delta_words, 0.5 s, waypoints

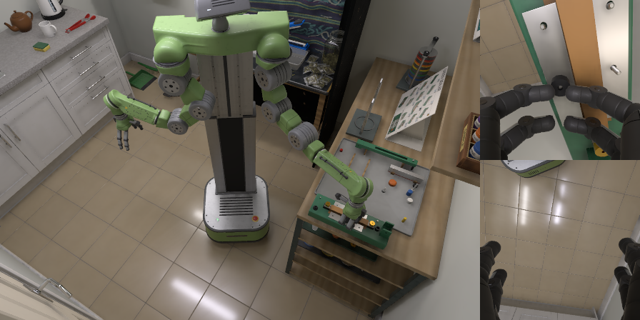R -608 1197 1105, 0 100 0, -29 0 -96, 126, tips 18 -74 147, 18 74 147, -18 74 147, -18 -74 147. L 438 1268 634, 8 99 -9, 73 0 68, 10, tips 18 13 130, 18 -13 131, -18 -13 131, -18 12 130. Base. Camera 1341, -3 79 62, 100 4 0

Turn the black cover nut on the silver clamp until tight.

R right 0 tipaway 0r500500500 L right 5 away 21 ccw 69 close 1t500501501i500500500m500500500r500500500 B500500500
